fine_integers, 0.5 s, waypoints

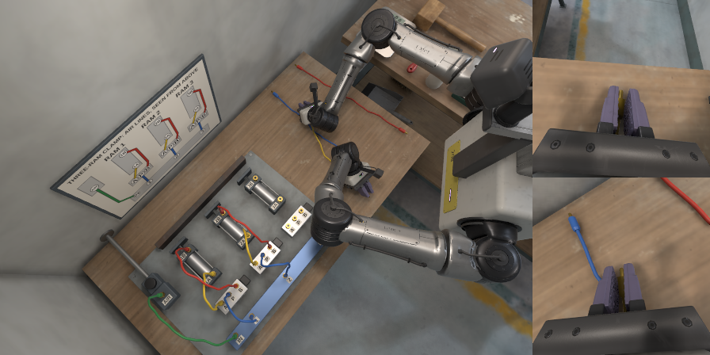R 547 -268 30, 46 -59 -66, -79 -62 0, 11. L 262 17 29, -65 45 -61, 57 82 0, 12. Base. Camera 542 405 1170, 7 -30 -95, -97 -23 0
54666,-26814,3009,23130,-11234,10497,1139,26157,1653,2895,-6709,-21393,-3275,1156,0,0,0

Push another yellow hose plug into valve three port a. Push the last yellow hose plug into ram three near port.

55132,-22009,9433,25094,-14154,5511,0,28428,3771,8668,-8061,-25027,-2069,0,2,-5,1
